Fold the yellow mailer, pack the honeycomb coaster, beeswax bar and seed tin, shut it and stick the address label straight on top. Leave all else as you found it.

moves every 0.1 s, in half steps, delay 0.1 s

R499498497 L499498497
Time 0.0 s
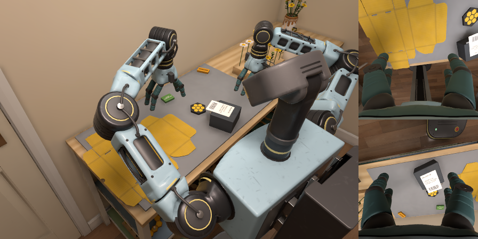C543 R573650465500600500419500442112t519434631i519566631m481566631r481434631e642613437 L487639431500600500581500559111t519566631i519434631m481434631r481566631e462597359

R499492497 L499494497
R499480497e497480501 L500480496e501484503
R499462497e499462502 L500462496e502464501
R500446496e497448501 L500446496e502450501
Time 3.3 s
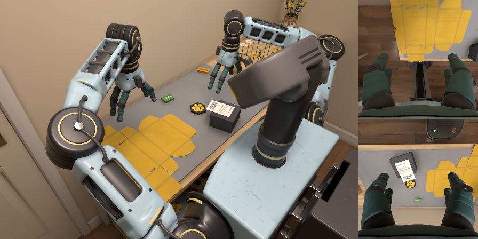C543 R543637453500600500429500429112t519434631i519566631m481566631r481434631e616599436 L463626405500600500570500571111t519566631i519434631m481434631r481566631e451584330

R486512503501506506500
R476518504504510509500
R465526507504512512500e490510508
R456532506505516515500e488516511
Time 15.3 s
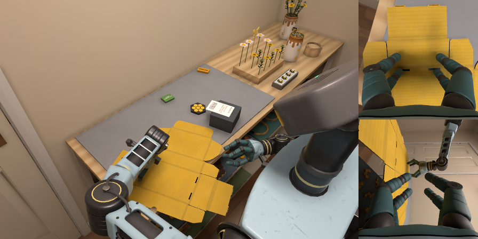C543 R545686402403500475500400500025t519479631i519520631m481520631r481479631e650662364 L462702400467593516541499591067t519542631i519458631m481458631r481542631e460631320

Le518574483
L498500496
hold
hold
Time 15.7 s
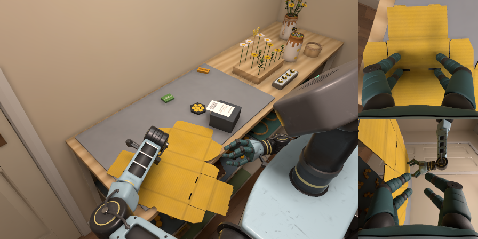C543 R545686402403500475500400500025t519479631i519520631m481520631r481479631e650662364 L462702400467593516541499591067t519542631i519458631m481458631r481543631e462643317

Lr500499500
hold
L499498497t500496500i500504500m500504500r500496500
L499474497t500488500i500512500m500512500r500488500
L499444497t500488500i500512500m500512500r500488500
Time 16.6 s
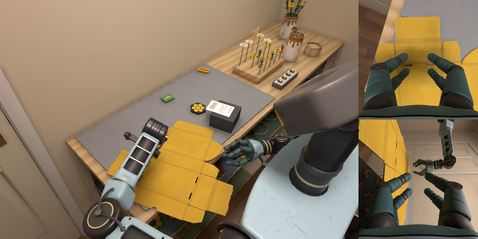C543 R545686402403500475500400500025t519479631i519520631m481520631r481479631e650662364 L463689399469593519542496591033t519524631i519474631m481475631r481527631e459640315

L525480438524512473500t500499500m500501500
L528492428529514469500t500492498i500511497m500511497r500491497
L533498424533516466500t500498499i500503499m500503499r500497499
L535500421534516465500t500493498i500510497m500511497r500488497
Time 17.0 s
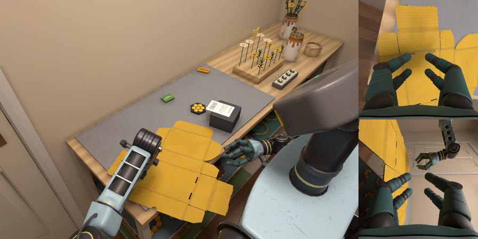C543 R545686402403500475500400500025t519479631i519520631m481520631r481479631e650662364 L467686389486593534546475585022t519519630i519481630m481480630r481520630e452641300

L535502421532516463500t500503501i500497501m500497501r500502501
L535502421532516463500
L534502422532518463500m500495502
L536502423534518465500
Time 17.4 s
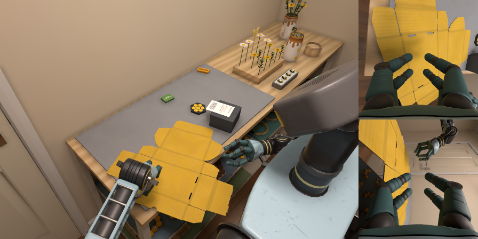C543 R545686402403500475500400500025t519479631i519520631m481520631r481479631e650662364 L474686375509585553546450573023t519520631i519480630m481480630r481519630e450644275

L536502423534516465500
L536502423534516465500
L536502423532516463500
L533502424534516465500
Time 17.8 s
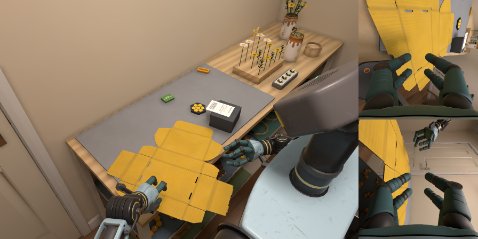C543 R545686402403500475500400500025t519479631i519520631m481520631r481479631e650663364 L481686362532568566539427556026t519521631i519479631m481479631r481521631e454639253

L533502424534516465500
L531504427534514465500
L520502449526510474500
L509500475
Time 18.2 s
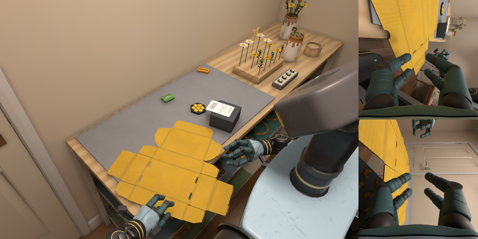C543 R545686402403500475500400500025t519479631i519520631m481520631r481479631e650663364 L487686349551546573527411537026t519521631i519479631m481479631r481521631e460630240

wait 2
L501500498
hold
R501502498 L501502498
R501524506500498500500 L500524500
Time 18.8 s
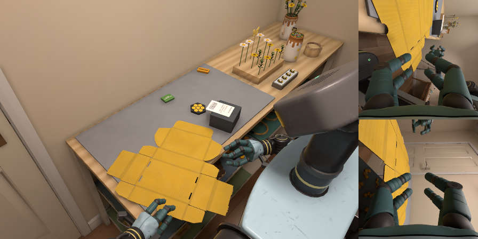C543 R545686402403500475500400500025t519479631i519520631m481520631r481479631e650663364 L488686347554541574524409533026t519521631i519479631m481479631r481521631e461629238

R502554513500496500500 L502552501
R501576517500496500500 L502572501
R499582516501496498500 L502578501
R499574509501496498500 L503574499
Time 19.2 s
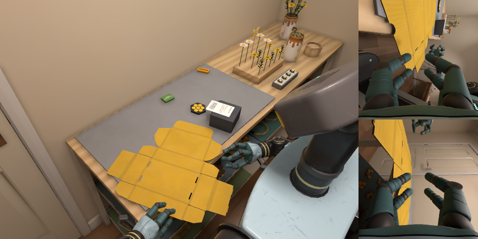C543 R545694404404499473500400500025t519479631i519521631m481521631r481479631e647666367 L488693348554540574523408533026t519521631i519479631m481479631r481521631e461634240

R498564503 L503566499
R488546497 L505548508
R473528490 L508530517
R461512487 L512514526
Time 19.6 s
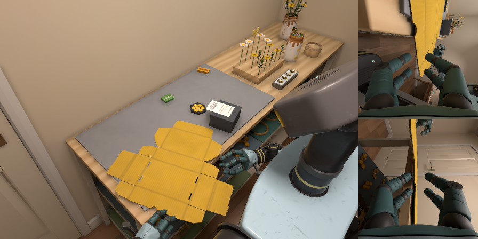C543 R544706405404500471500400500025t519479631i519521631m481521631r481479631e641671370 L488705348554540574523408533026t519521631i519479631m481479631r481521631e462642242

R456504487t500504500i500497500m500497500r500503500 L515506533t500497500i500503500m500503500r500497500
R455500486t500506500i500495500m500495500r500505500 L514500535t500495500i500504500m500505500r500496500
R456498484t500506500e479516496 L514500535t500495500i500504500m500505500r500496500
R467498489t500506500i500495500m500495500r500505500 L511498524t500495500i500504500m500505500r500496500
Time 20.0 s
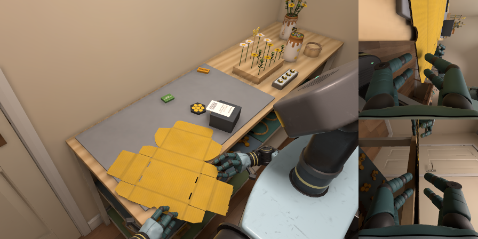C543 R537708403404500472500400500020t519482631i519518631m481518631r481481631e638673370 L490707354554541574524409533021t519519631i519481631m481481631r481519631e461647246

Rt500506500i500495500m500495500r500505500 L507498511t500495500i500504500m500505500r500496500
R495498497t500506500i500495500m500495500r500505500 Lt500495500i500504500m500505500r500496500
Rt500506500i500495500m500495500r500505500 Lt500495500i500504500m500505500r500496500
Rt500506500i500495500m500495500r500505500 Lt500495500i500504500m500505500r500496500
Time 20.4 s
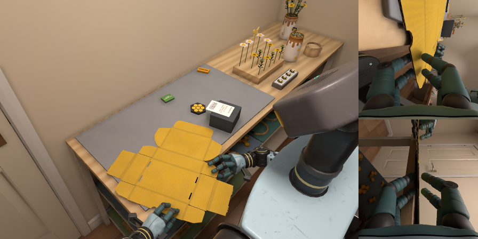C543 R532707402404500472500400500007t519490631i519513631m481513631r481487631e636675370 L492707357554541574524409533011t519512631i519485631m481487631r481514631e461649248

Ri500495500m500495500r500505500 Lt500495500i500504500m500505500r500496500
Rt500501499i500499500m500495500r500505500 Lt500495500i500504500m500505500r500496500
Rt500503499i500499500m500499500r500503500 Lt500500499i500504501m500500499r500496501
R500494500509500496500t500513494i500484492m500485492r500514493 L504492500488500504500t500501499i500499500m500500499r500496500
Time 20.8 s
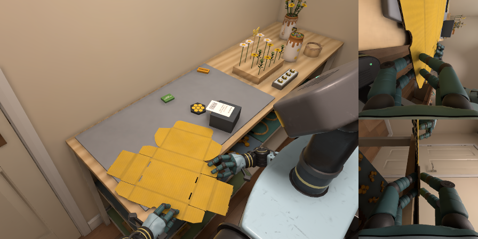C543 R532707401404500472500400500000t519493632i519510632m481509632r481492631e636675370 L492707357554541574524409533002t519508632i519489631m481491632r481510631e461649248

R500488500522500490500t500524486i500467479m500469479r500530479 L505484503475500510500i500499500r500495500
R499482502532498487500t500531477i500457462m500458463r500541463 L504476505463498515500t500489496i500515493m500517493r500486493
R499480502536498484500t500529478m500459464r500540464 L506472506460498515500t500477488i500533480m500534479r500471480
R499480502536498484500i500457463m500460465r500539465 L506472506457496516500t500470479i500543464m500544463r500460464
